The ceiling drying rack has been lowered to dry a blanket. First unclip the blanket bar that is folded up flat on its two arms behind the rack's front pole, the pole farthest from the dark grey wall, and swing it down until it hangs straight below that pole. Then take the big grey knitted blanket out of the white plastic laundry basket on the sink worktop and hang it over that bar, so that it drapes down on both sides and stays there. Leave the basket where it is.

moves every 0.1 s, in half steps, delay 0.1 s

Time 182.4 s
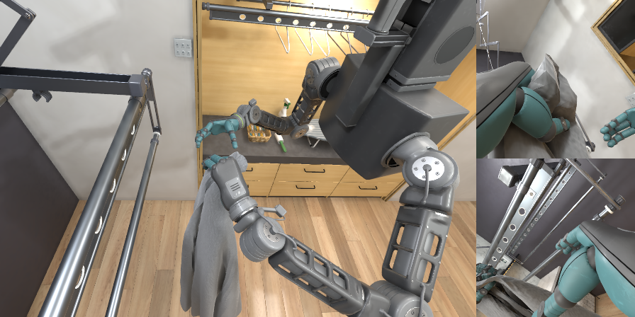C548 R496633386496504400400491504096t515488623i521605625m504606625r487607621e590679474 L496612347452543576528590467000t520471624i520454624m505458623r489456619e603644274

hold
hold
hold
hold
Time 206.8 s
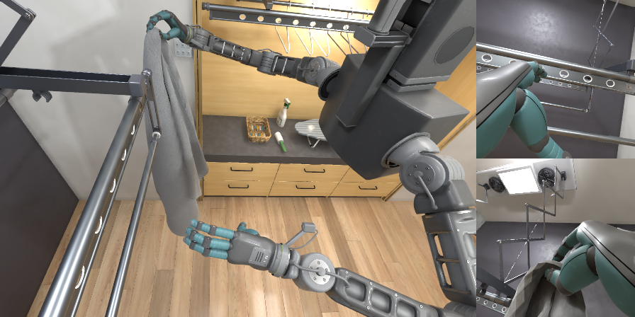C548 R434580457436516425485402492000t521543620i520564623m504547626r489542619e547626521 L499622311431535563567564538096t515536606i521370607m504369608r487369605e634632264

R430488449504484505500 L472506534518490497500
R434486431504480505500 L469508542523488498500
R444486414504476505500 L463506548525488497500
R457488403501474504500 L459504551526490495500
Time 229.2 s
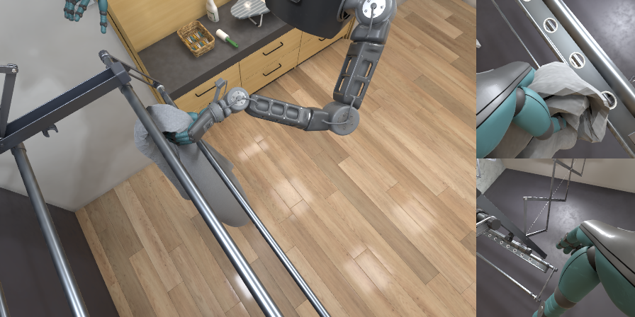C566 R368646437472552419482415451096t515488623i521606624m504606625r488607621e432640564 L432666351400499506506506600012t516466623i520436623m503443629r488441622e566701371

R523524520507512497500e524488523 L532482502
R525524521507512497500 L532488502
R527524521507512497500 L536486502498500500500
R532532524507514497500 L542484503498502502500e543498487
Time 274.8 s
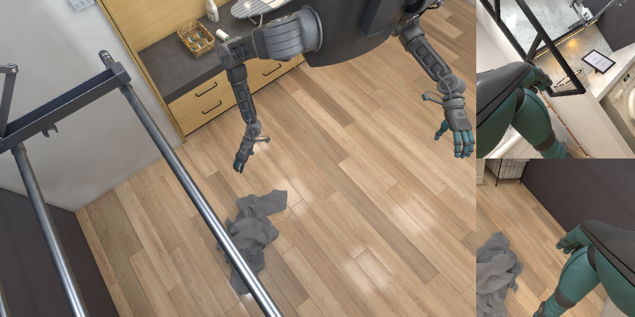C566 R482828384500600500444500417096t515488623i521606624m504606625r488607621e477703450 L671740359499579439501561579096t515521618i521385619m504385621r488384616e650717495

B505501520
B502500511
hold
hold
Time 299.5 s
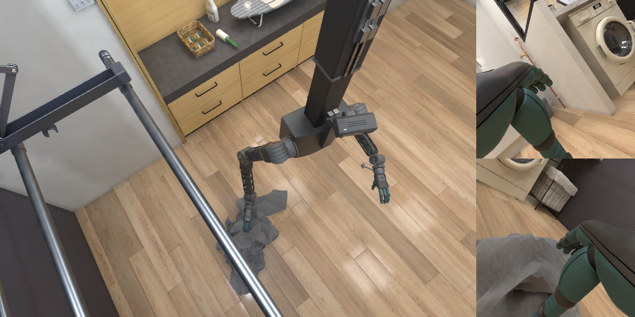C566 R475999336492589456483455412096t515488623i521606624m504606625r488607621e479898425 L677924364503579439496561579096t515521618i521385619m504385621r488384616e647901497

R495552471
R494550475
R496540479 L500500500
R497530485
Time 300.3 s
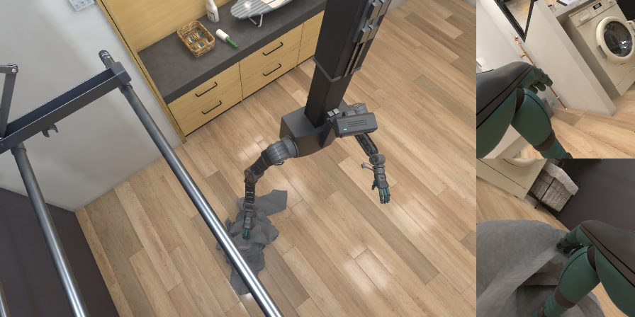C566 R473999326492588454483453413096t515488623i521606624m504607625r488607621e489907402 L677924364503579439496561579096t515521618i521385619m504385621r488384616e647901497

Rm500494500
Rt500509501r500495500
Rt500506500i500495500m500495500r500495500
Rt500504500m500495500r500495500
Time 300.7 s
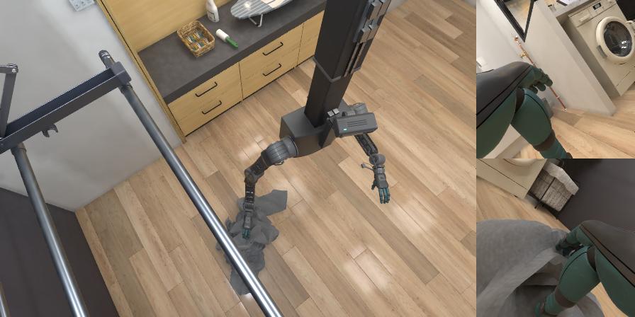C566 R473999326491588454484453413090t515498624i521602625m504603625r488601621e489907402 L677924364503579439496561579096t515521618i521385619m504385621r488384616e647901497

Rt500506500i500495500m500495500r500495500
Rt500506500i500494500m500495500r500495500
Rt500506500i500494500m500495500r500494500
Rt500506500i500494500m500495500r500495500
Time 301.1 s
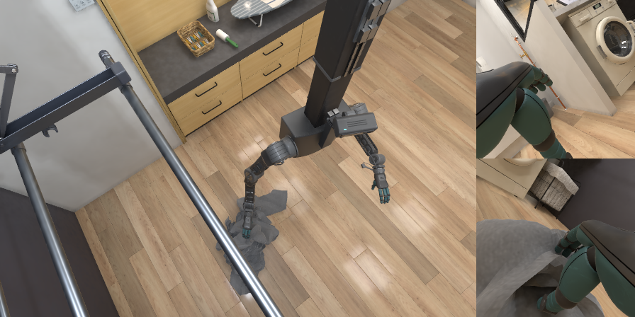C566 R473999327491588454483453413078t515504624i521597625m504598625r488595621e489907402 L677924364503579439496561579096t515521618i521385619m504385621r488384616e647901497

Rt500505500i500494500m500495500r500495500
Rt500504500i500493500m500495500r499495500
Rt500504500i500493500m500495500r499495500
Rt500504500i500493500m500495500r500495500
Rt500504500i500493500m500495500r500495500
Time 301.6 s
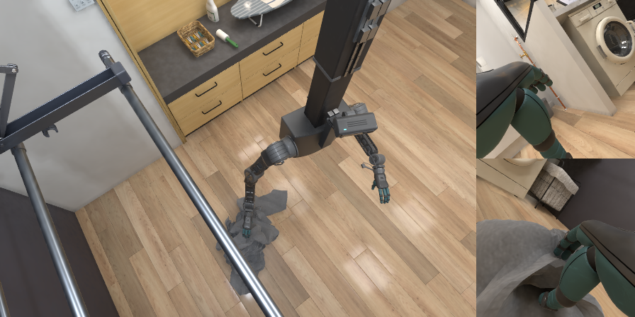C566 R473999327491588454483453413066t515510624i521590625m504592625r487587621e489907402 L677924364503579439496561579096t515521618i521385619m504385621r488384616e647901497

Rt500498500i500494500m500495500r500495500
Ri500494500m500495500r500495500
Ri500494500m500495500r500495500
Ri500494500m500495500r500495500
Rm500495500r500495500
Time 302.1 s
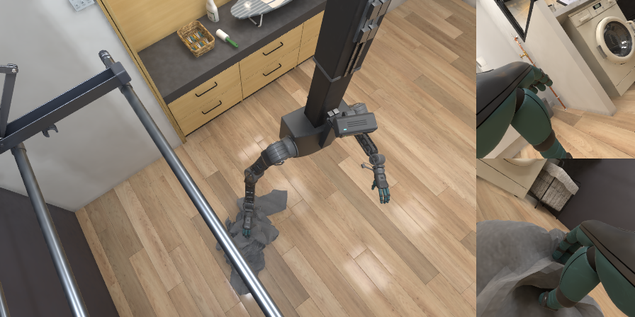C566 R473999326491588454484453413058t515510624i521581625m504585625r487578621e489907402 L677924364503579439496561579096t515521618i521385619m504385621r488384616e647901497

Ri500495500m500495500r500495500
Rm500495500r500495500
Ri501495500m500495500r500495500
Rm500495500r500495500
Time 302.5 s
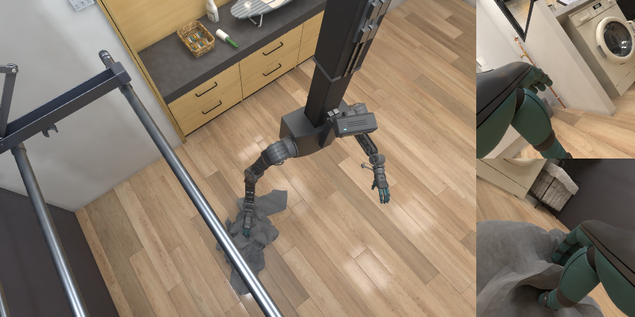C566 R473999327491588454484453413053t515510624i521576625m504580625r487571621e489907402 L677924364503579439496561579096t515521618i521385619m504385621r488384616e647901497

Ri500496500m500495500r500495500
Ri500496500m500495500r500495500
Ri500496500m500496500r500495500
Ri500496500m500496500r500495500
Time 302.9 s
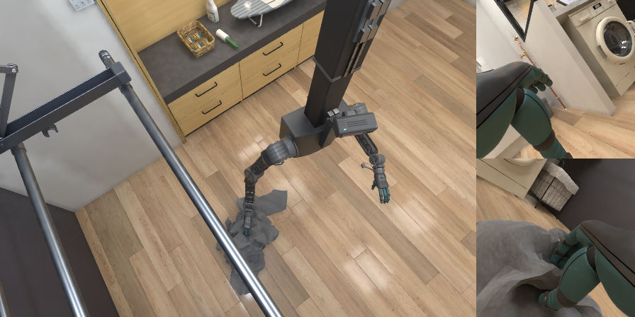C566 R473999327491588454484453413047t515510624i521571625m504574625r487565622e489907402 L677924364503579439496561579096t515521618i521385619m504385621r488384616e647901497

Ri500496500m500496500r500495500
Ri500496500m500496500r500495500
Ri500496500m500496500r500495500
Ri500496500m500496500r500495500
Ri500496500m500496500r500494500
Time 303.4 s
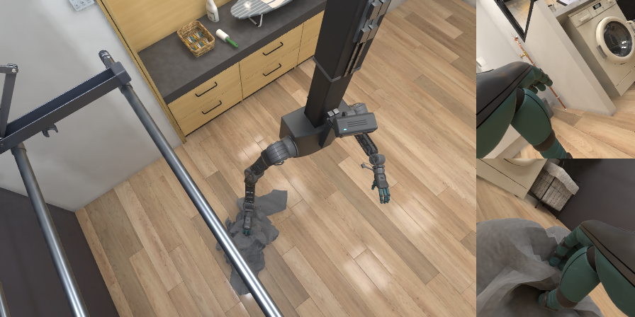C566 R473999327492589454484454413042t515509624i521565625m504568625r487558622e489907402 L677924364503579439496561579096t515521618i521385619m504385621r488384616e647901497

Ri500496500m500496500r500494500
Ri500495500m500496500r500493499
Ri500495500m500495500r500493499
Ri500495500m500495500r501494499
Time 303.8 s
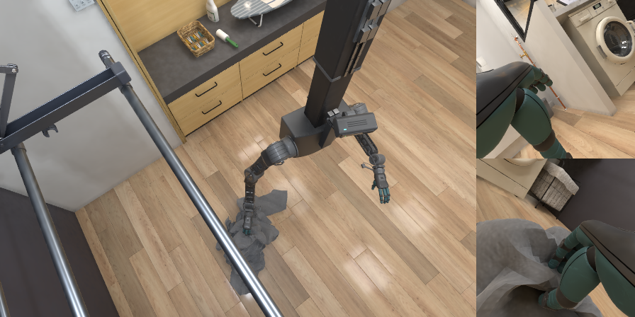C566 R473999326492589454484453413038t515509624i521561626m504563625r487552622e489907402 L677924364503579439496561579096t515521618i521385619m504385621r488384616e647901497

Ri500494500m500495500
Ri500494500m500495500
Ri500493499m500495500
Ri499492499m500494500
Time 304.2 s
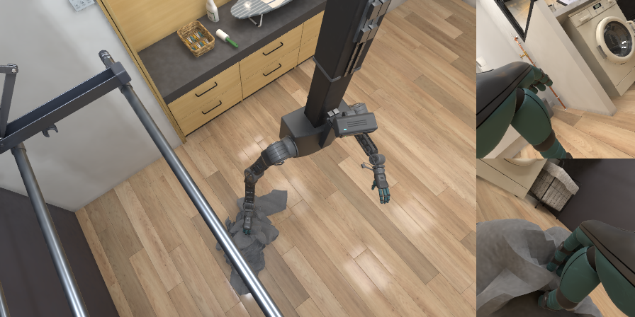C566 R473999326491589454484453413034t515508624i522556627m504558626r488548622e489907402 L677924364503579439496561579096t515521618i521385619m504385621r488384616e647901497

Ri499492498m500494499r500499500
Ri499492498m500493499
Ri500494498m501493499
Ri500498499m501493499
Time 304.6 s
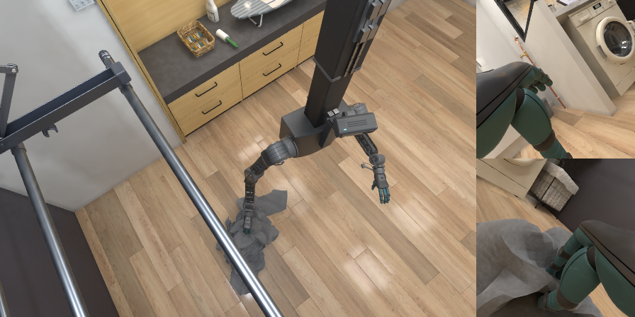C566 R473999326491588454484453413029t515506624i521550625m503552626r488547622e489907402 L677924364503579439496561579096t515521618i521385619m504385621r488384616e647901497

Rt502527497i499489495m501494496
Rt503545490i497481490m501490493
Rt506556480i496475485m501486491
Rm501486493
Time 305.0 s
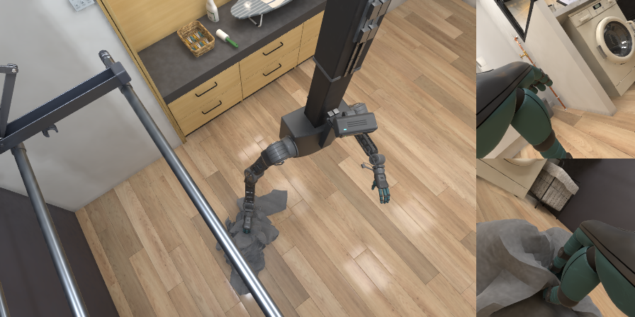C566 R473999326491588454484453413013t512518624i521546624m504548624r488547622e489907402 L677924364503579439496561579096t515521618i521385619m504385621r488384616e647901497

Rt508544481
Rt508544481m501485492
hold
Rt509545480
R504494503498500500500
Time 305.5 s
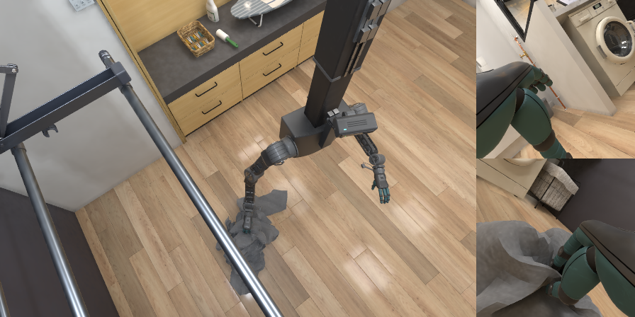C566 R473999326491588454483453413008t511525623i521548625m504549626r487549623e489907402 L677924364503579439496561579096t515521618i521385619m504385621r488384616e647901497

R504480503496498501500
R505462507492498501500
R505444509489498502500
R506432509486496501500m502484490
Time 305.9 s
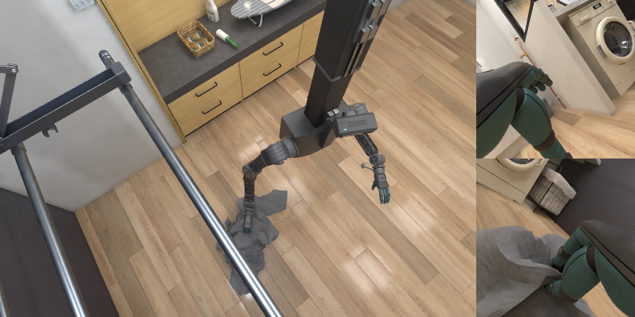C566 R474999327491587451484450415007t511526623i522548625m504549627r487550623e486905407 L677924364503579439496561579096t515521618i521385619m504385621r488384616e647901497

R507428507483496503500
R509426504483496503500e467468549
R514424502484496501500
R518422501482496501500
